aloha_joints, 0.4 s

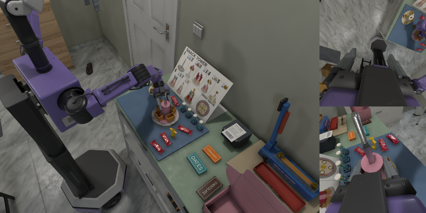R joints 102 10 33 70 55 132 -70, 503 -307 109, -34 -81 -47, -92 39 0, 56. L joints 157 34 55 78 16 -144 93, 443 226 543, 0 0 -100, 0 -100 0, 94. Torso joints 789. Base. Camera -56 -882 1056, 43 48 -76, 74 -67 0
[2.740, 0.597, 0.967, 1.360, 0.274, -2.515, 1.623, 1.00, 1.781, 0.170, 0.584, 1.222, 0.955, 2.301, -1.220, 0.60, 0.789, 0.000, 0.000, 0.000]

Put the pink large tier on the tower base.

[2.739, 0.597, 0.967, 1.359, 0.274, -2.515, 1.623, 1.00, 1.778, 0.170, 0.586, 1.223, 0.955, 2.298, -1.216, 0.85, 0.789, 0.000, 0.000, 0.000]
